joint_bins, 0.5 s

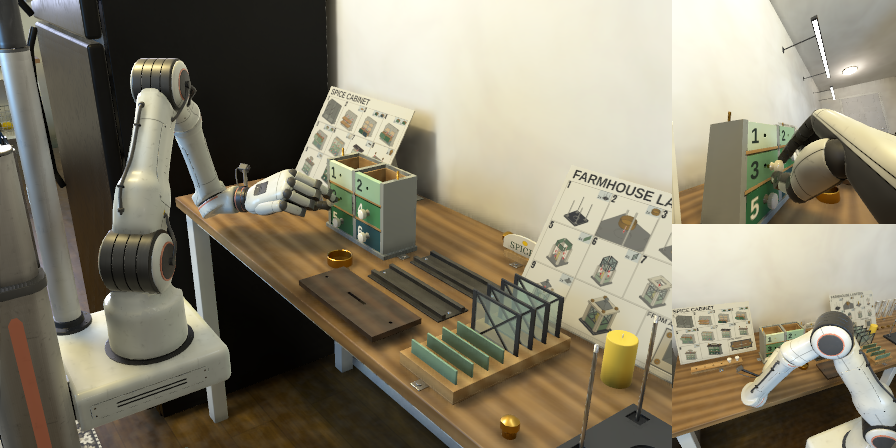R joints -50 30 120 -128 122 144, 576 165 100, 83 -38 -41, 2 -71 70, 6, tips 22 47 176, 22 85 178, 10 64 89, -14 61 79, -31 60 72. Torso joints 363. Base. Camera -218 -1162 694, 48 78 -39, 85 -53 -2

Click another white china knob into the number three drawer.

131 133 121 127 129 126 0 128 128 128 128 128 128 128 128 128 128 128 128 128 128 128 128 128 128 128
